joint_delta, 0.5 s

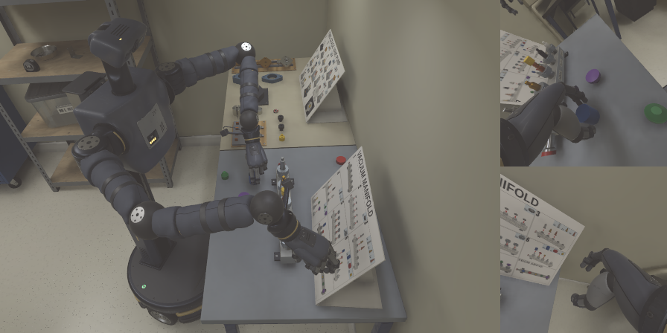R joints 88 32 -63 50 63 -72 13, 756 -309 263, 0 0 -100, 100 3 0, 58, tips 15 11 124, 24 83 125, 6 84 125, -10 40 66, -21 39 60. L joints 91 56 -118 124 61 -31 22, 421 131 37, 0 0 -100, -52 85 0, 51, tips 15 -14 124, 24 -80 126, 7 -80 125, -10 -40 66, -21 -39 59. Torso joints 713. Base. Camera 833 -791 1062, -30 65 -69, 93 35 -7

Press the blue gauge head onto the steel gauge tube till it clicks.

R500500500500500500500501t500500500i500500500m500500500r500500499l500500500 L500500500500500500500482t500492500i500511500m500510500r500500499l500500500 B500500500
